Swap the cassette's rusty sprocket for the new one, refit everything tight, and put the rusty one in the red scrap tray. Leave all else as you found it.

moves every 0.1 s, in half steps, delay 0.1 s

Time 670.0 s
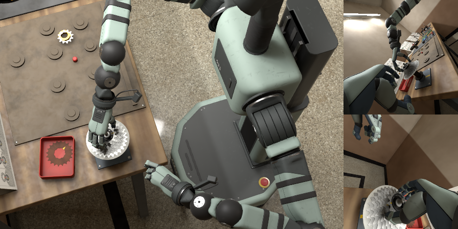C568 R460867381510599492457497410055t513506604i518573605m503575605r489570602e473804475 L495862350462588529570548446031t513491591i513431591m505463562r492466556e595843305

hold
hold
hold
R503500504
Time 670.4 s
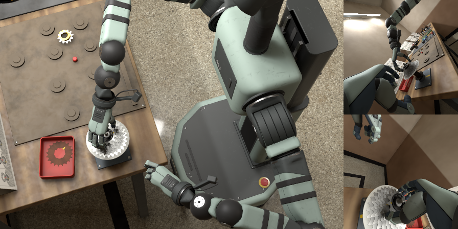C568 R460866381510599492457497410055t513506604i518573605m503575605r489570602e473804475 L495862350462588529570548446031t513491591i513431591m505463562r492466556e595843305

hold
hold
R500500502
hold
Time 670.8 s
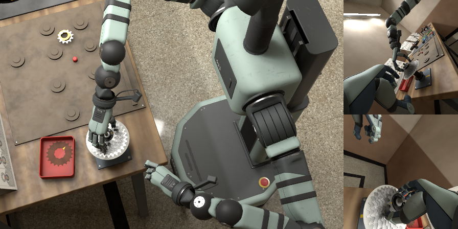C568 R460867381510599492457497410055t513506604i518573605m503575605r489570602e473804475 L495862350462588529570548446031t513491591i513431591m505463562r492466556e595843305

hold
hold
R503500504
hold
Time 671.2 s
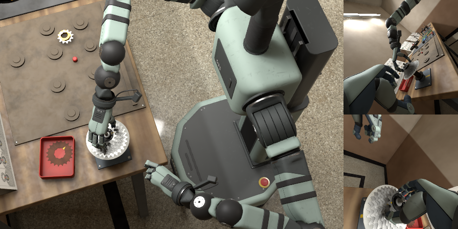C568 R460867381510599492457497410055t513507604i518573605m503575605r489570602e473804475 L495862350462588529570548446031t513491591i513431591m505463562r492466556e595843305

hold
Rt499504500i499497500m500498500r501499500
hold
hold
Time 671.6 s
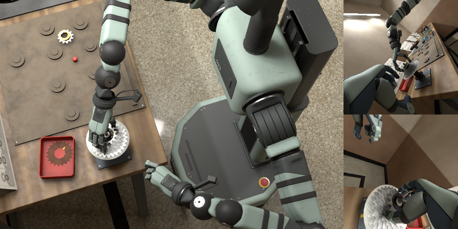C568 R460867381510599492457497410054t513507604i517573605m503574605r490570602e473804475 L495862350462588529570548446031t513491591i513431591m505463562r492466556e595843305

Rt500502500i500499500m500499500
Rt501500500i501500500m500501500r499500500
Rt500499500i500501500r499501500
Rt500499500i500501500m500501500
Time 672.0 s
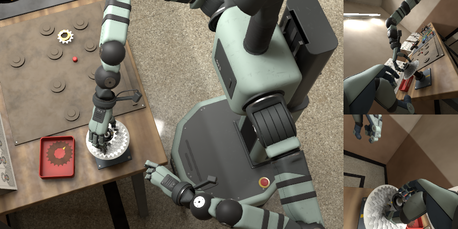C568 R460867381510599492457497410055t513506604i518573605m503575605r489570602e473804475 L495862350462588529570548446031t513491591i513431591m505463562r492466556e595843305

Rt500499500i500502500m500502500r500502500
R502498502t500498500
Rt500496500i500504500m500504500r500504500
Ri500503500m500502500
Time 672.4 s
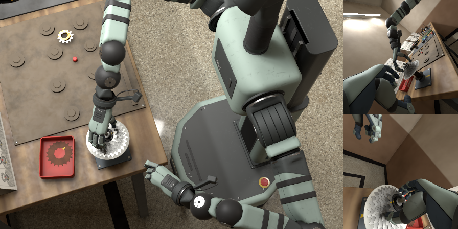C568 R460867381510599492457497410060t513504604i518576605m503577605r489572602e473804475 L495862350462588529570548446031t513491591i513431591m505463562r492466556e595843305

Rt500497500i500502500m500501500r500503500
Rm500499500r500504500
hold
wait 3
R501488504t499500500
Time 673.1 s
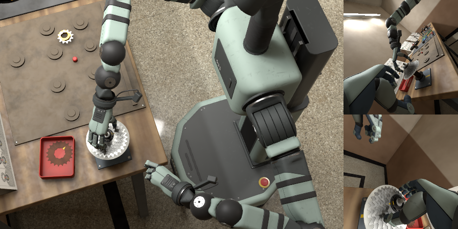C568 R460867381510599492457497410063t513502604i518578605m503578605r489577602e473804475 L495862350462588529570548446031t513491591i513431591m505463562r492466556e595843305

R501480504
R500482502500506500500i500499500
R502490502500512500500
R502494502500520500500
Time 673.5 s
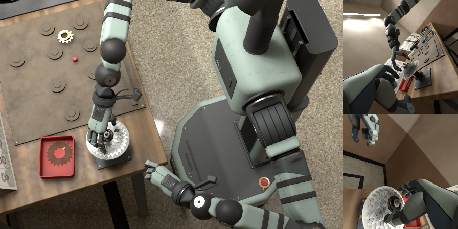C568 R460864381510599491453497412063t512501604i518577605m503578605r489577602e474802475 L495862350462588529570548446031t513491591i513431591m505463562r492466556e595843305

R500496502500524500500
R500496502500522500500
R500496502500518500500
hold
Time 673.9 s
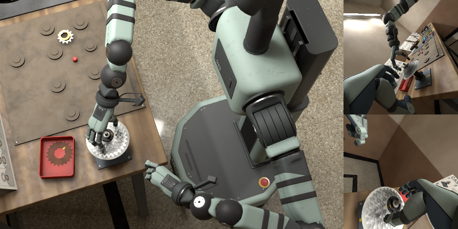C568 R460863381509599490439497421063t512501604i518577605m503578605r489577602e475800472 L495862350462588529570548447031t513491591i513431591m505463562r492466556e595843305

hold
hold
R501486504
R503472504
R502468502
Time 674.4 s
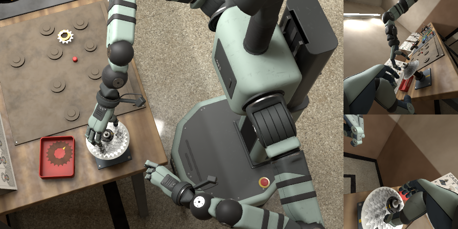C568 R460861381509599490438497421063t512501604i518577605m503578605r489577602e476798473 L495862350462588529570548446031t513491591i513431591m505463562r492466556e595843305

R502474502
R503484504
R501494504
hold
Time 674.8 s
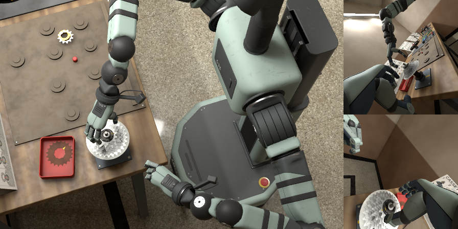C568 R460857381509599490438497421063t512501604i518577605m503578605r489577602e477796473 L495862350462588529570548446031t513491591i513431591m505463562r492466556e595843305

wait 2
Rt500499500i499502500m500495499r500499500
Rt500495500i497506500m500477492r500486498
Rt500491500i496510499m501465477r501464483
Rt500490499i496510498m502467464r502460466
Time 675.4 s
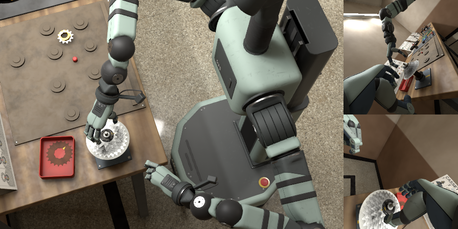C568 R460857381509599490438497421061t512499604i516581605m503563601r489569601e477796473 L495862350462588529570548446031t513491591i513431591m505463562r492466556e595843305

Rt500493499m502481469r503472457
hold
Rm500498494
Rm500499495r500500496
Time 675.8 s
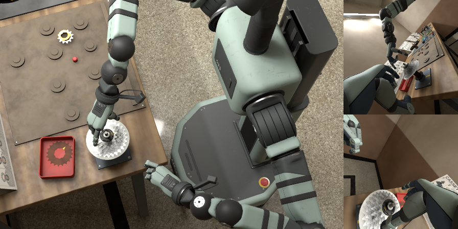C568 R460857381509599490438497421060t512490603i513589603m505537567r492533558e477796473 L495862350462588529570548446031t513491591i513431591m505463562r492466556e595843305

Rm500500496
hold
hold
hold
R492498526t501501501i500494502e495510521
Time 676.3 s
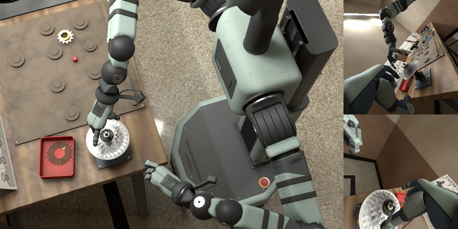C568 R460857381509599490438497421061t512490603i513589603m505537563r492534556e477796473 L495862350462588529570548446031t513491591i513431591m505463562r492466556e595843305

R480498554t501504501i500489497e494514548
R470500580t501507501
R464500593t500509498i500493495
R463498597t500510494i500496494
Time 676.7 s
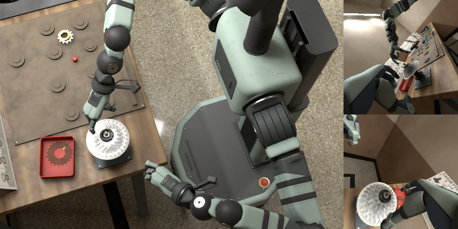C568 R455857394509599490438497421051t513494604i513578601m505537563r492534556e477799488 L495862350462588529570548446031t513491591i513431591m505463562r492466556e595843304

R463496597i500496495
R461498599t499504495
R461500599t502498492e518526572
R461500599t502498497i500498500m500500499r500500499
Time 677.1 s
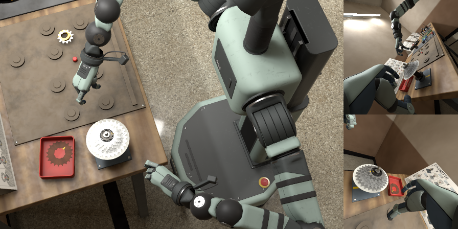C568 R446857415509599489438497421035t513507605i513573596m505537562r492534556e481803506 L495862350462588529570548446031t513491591i513431591m505463562r492466556e595844305

R461500599t499492499i499500500m500499500
R461500597t499497498
R461506597t500500498i500499500
R461516596t500504497i501498500m500500498r500500499
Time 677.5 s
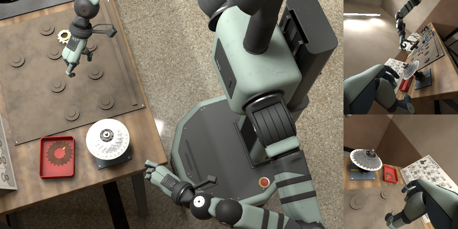C568 R437857437509599489438497421039t513503600i512573596m505536562r492534555e487807519 L495862351462588529570548446031t513491591i513431591m505463562r492466556e595843305

R462526593500502498500t500501497i501501500m500501500r500500501
R466538591497500496500t500501500i500499500r500501500
R465550587497500494500m500500499r500501499
R466558580497500492500t500500498i500501500m500500501r500500501e500532510
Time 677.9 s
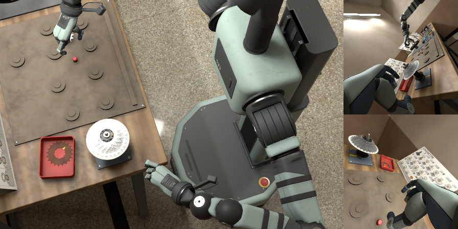C568 R429864457511599488438497421037t513505598i513572596m505537562r492534555e491813526 L495862351462588529570548446031t513491591i513431591m505463562r492466556e595843304

R470564576497500492500i500502500e495534505
R473564571497500492500m500500501r500499501
R474560567497498492500
R478550554
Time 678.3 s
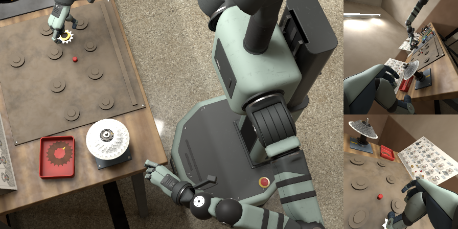C568 R422878473517597485438499421037t513505595i513573596m505537563r492534556e489819526 L495862351462588529570548446031t513491591i513431591m505463562r492466556e595843304

R486536539499500496500
R495518519
hold
R502498500
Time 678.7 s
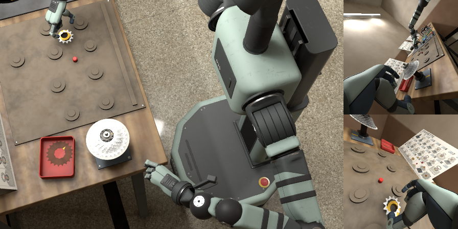C568 R419885480520597485439500421037t513505595i513573596m505537562r492533555e487821525 L495862351462588529570548446031t513491591i513431591m505463562r492466556e595843305

hold
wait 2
R502498498
hold
R502498498
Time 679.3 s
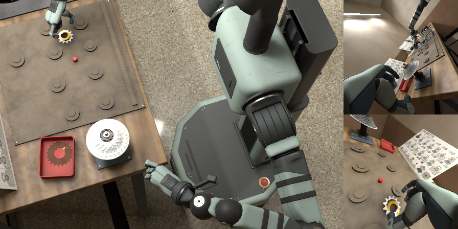C568 R419885480520597485439500421037t513505595i513573596m505537562r492533555e487821525 L495862351462588529570548446031t513491591i513431591m505463562r492466556e595843304

hold
hold
hold
R502510500500504502500t500498502i500502502
R500524500502508502500
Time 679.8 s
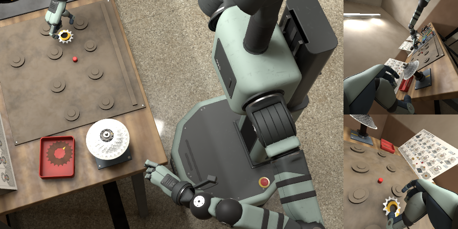C568 R419886480519597485438500422038t513505596i513574596m505537562r492533555e488821525 L495862351462588529570548446031t513491591i513431591m505463562r492466556e595843304

R500530502502510502500
R500528500501510504500
R500522500501508504500
R500518500502506502500
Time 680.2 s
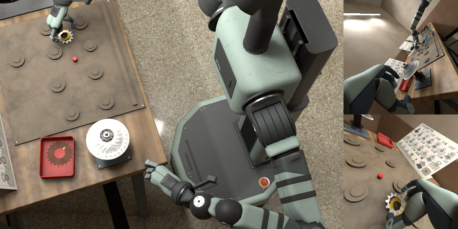C568 R419892480516597485433500426040t513503597i513575598m505537562r492533555e488824526 L495862351462588529570548446031t513491591i513431591m505463562r492466556e595843304

R500514500
R502512500
R502510502
R502508502
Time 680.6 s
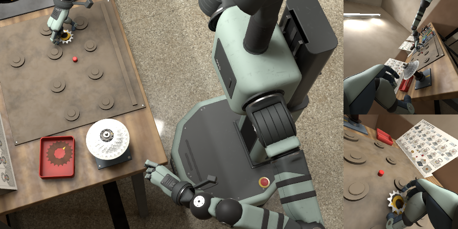C568 R418895480516598485432500427040t513503597i513575598m505537562r492533555e488825526 L495862351462588529570548446031t513491591i513431591m505463562r492466556e595843304

hold
R502500500
R502500500
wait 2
Ri500501501
Rt500503496i500496496
Rt500505494i500495494
hold
